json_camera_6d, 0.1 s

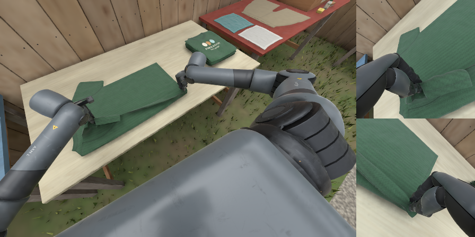R 27 -187 779, 10 60 79, -62 -59 52, 0, tips 16 36 124, 24 53 126, 6 53 126, -13 47 121. L -402 3 594, 10 60 79, 59 61 -54, 0, tips 15 -37 124, 24 -50 125, 6 -51 125, -13 -47 121. Base. Camera 1450, 0 -49 -87
{"right": {"position": [0.027, -0.187, 0.779], "rotation": [-0.781, 0.544, -0.308, -0.616, -0.587, 0.525], "gripper": 0.000, "thumb": [0.016, 0.036, 0.124], "index": [0.024, 0.053, 0.126], "middle": [0.006, 0.053, 0.126], "ring": [-0.013, 0.047, 0.121]}, "left": {"position": [-0.402, 0.003, 0.594], "rotation": [0.804, -0.517, 0.293, 0.586, 0.608, -0.536], "gripper": 0.000, "thumb": [0.015, -0.037, 0.124], "index": [0.024, -0.050, 0.125], "middle": [0.006, -0.051, 0.125], "ring": [-0.013, -0.047, 0.121]}, "base": [0.000, 0.000, 0.000]}

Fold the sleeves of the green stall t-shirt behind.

{"right": {"position": [0.024, -0.190, 0.785], "rotation": [-0.780, 0.547, -0.303, -0.614, -0.579, 0.536], "gripper": 0.000, "thumb": [0.021, 0.074, 0.107], "index": [0.022, 0.029, 0.114], "middle": [0.006, 0.041, 0.119], "ring": [-0.012, 0.047, 0.120]}, "left": {"position": [-0.416, -0.008, 0.615], "rotation": [0.805, -0.517, 0.292, 0.584, 0.601, -0.546], "gripper": 0.000, "thumb": [0.021, -0.074, 0.106], "index": [0.022, -0.028, 0.114], "middle": [0.006, -0.040, 0.119], "ring": [-0.012, -0.048, 0.121]}, "base": [0.000, 0.000, 0.000]}
